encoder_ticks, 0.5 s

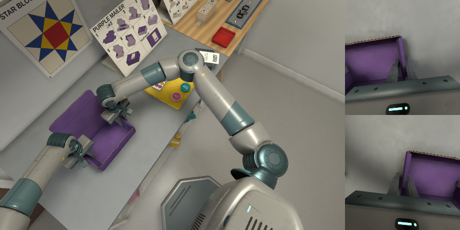R joints 96 23 -100 87 -85 83 -120, 661 -95 22, 0 0 -100, -6 100 0, 20. L joints 110 23 -123 92 -71 66 -117, 646 133 22, 0 0 -100, -6 100 0, 21. Torso joints 593. Base. Camera 249 42 911, 24 -33 -91, -79 -62 1
3136,2313,914,3040,1084,2988,680,20,3304,2314,647,3099,1241,2797,716,21,593,0,0,2048

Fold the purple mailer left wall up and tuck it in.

3148,2315,923,3042,1097,3000,678,20,3317,2319,655,3104,1251,2809,715,18,594,0,0,2048
